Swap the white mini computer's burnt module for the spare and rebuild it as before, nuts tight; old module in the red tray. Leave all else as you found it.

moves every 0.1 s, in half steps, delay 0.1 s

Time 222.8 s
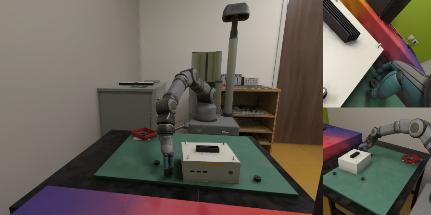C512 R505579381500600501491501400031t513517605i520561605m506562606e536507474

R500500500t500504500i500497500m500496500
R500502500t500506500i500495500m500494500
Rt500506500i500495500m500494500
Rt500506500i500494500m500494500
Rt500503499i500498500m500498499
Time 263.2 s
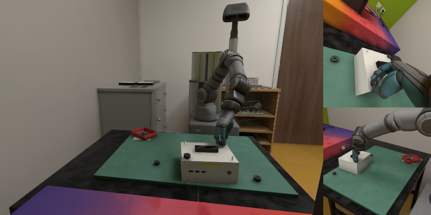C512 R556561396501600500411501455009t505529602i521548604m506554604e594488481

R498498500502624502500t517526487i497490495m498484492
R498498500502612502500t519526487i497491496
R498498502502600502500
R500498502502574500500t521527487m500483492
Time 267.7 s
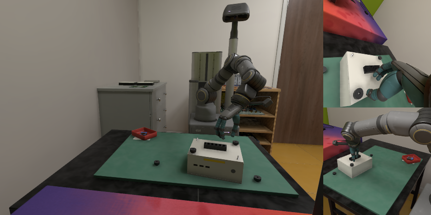C512 R560555396499600500407499463032t513517604i520561605m506562605e596488483

R520500499500448498500
R520500497500448498500
R520500499500450500500
R520498497500450500500
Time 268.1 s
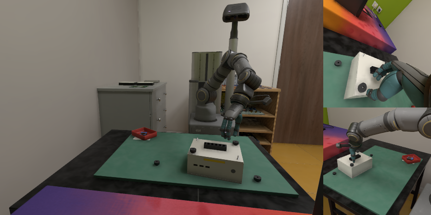C512 R563555396500600500420500439032t513517604i520561605m506562605e593483488

R520500499500452500500
R518498499500458500500
R516500499500468500500
hold
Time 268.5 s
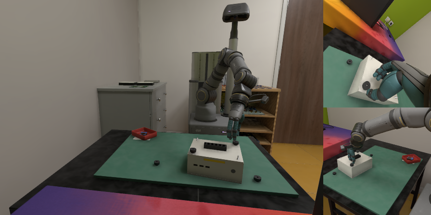C512 R566555396499600500437500423032t513517604i520561605m506562605e589480491

hold
hold
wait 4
R500504500500498498500
R500512500
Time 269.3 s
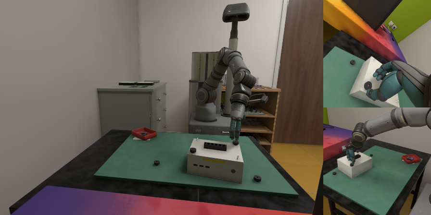C512 R567555395499600500440500420032t513517604i520561605m506562605e589480491

R500522500
R500528500
R498528500
R498524500
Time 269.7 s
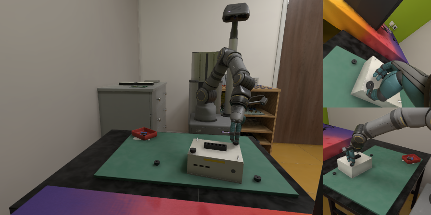C512 R567558395500600500440500420032t513517604i520561605m506562605e589480490

R498516500
hold
hold
hold
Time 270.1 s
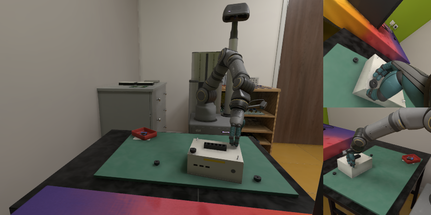C512 R567560396500600500440500420032t513517604i520561605m506562605e590481489

hold
Rt500505500i500495500m500495500
R498500500t500510500i500489500m500489500
Ri500492500m500492500
Rt501508499i499497499m499497499
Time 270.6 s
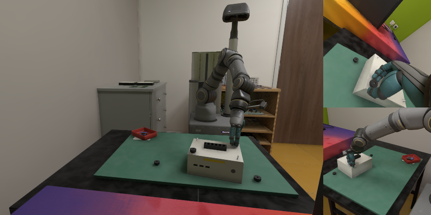C512 R567561396500600500440500420017t513524604i520553605m506554605e590481489

Rt502517494i498493497m499493496
R500500500t503526489i498488495m499488494
hold
R498498498500504500500t503526488i498487495m500488495
R498498500500524500500t503526487
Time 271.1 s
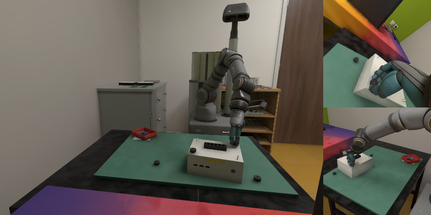C512 R567561396500600500440500420012t513528603i520552604m505552604e590481489

R498498500500548500500t504528487i498485495m499486495
R500500500500574500500m499486494
R498498500500588500500
R498500500500592500500
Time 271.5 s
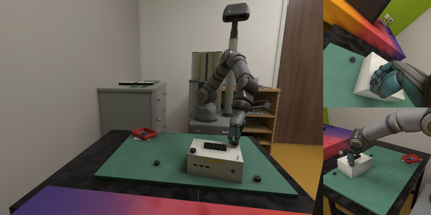C512 R567561396501600500423500437011t510528603i522550604m505552605e596486486

R498498500500584500500
R498500500500560500500
Rt512526488i496489495
R500498500500514500500t513525489i496490496m499487494
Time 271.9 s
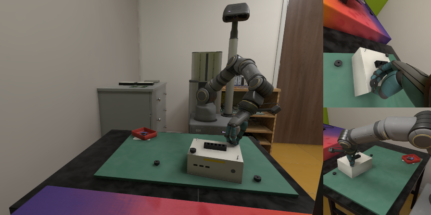C512 R567561395500600500404500473010t505529603i521549604m506553605e600493480

R500498500t514523490
R500498500500502500500t514523490
Rt514523490m499489495
hold
R500498500500498500500t511518493i498490496m499492496
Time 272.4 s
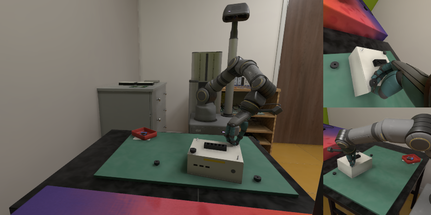C512 R567561396500600500403500477010t507528603i520551605m505551604e601493480

R500498500500488500500t504506499i499497499m500498499
R498498500500476500500t500499500i500501500m501501500
R498498500500476500500t500499500m501502500
Rt500498500i500501500m501502500
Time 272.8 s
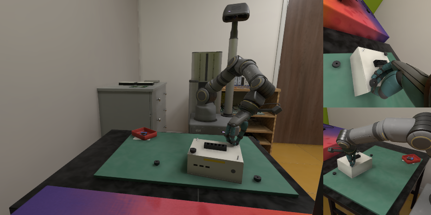C512 R567561396500600500405500468014t506526603i521553605m505553605e600491482

R500498500t500498500i500502500m500502500
Rt501494500i500506500m500505500
Rt504491501i499508500m500509500
Rt505493501i499506500
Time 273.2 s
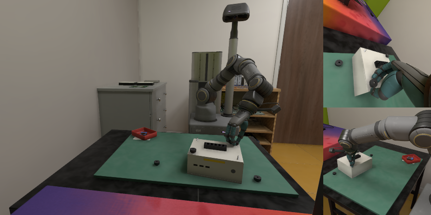C512 R567560396500600500406500465025t508521603i521559605m505559605e600491482

Rt504496501m500503501
R498498500
R498486500t502499500
R494470500500498500500
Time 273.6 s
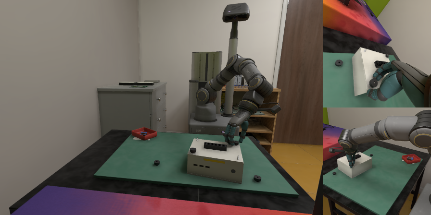C512 R567560396500600500406500465032t512517604i520561605m505562606e600490482

R476446499500492500500t501500500
R452430499500482500500
R418432499500470498500
R388446499500460498500
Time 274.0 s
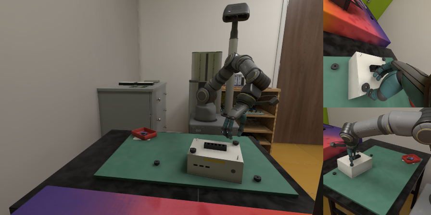C512 R562551395500600500409500459032t513517604i520561605m505562606e595486485

R368466498500452500500
R358482498500450500500
R354494499500448500500
R354502499498448500500
